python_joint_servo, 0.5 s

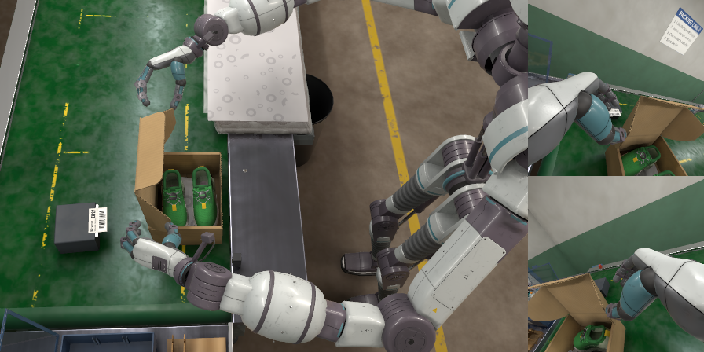R joints 60 49 -64 81 101 -21 27, 831 -198 263, 13 81 -57, 99 -10 8, 56, tips 21 20 153, 29 97 155, 6 96 155. L joints 42 34 -25 79 80 -44 22, 831 195 260, 10 -82 -57, -99 -7 -8, 56, tips 21 -20 153, 30 -96 154, 6 -96 155. Torso joints 566. Base. Camera 692 777 1480, -10 -51 -85, -100 5 8
right.servo_j([1.055, 0.854, -1.113, 1.408, 1.763, -0.367, 0.468])
right.gripper.move(0.056)
right.move_thumb(0.021, 0.020, 0.153)
right.move_index(0.029, 0.097, 0.155)
right.move_middle(0.006, 0.096, 0.155)
left.servo_j([0.734, 0.591, -0.441, 1.381, 1.394, -0.764, 0.390])
left.gripper.move(0.056)
left.move_thumb(0.021, -0.020, 0.153)
left.move_index(0.030, -0.096, 0.154)
left.move_middle(0.006, -0.096, 0.155)
torso.move(0.566)
base.move(0.000, 0.000, 0.000)

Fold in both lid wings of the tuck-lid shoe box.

right.servo_j([0.959, 0.606, -0.735, 1.021, 2.104, -0.815, -0.282])
right.move_index(0.029, 0.096, 0.154)
right.move_middle(0.006, 0.096, 0.154)
left.servo_j([0.877, 0.449, -0.367, 0.982, 1.753, -1.021, -0.231])
left.move_index(0.030, -0.097, 0.154)
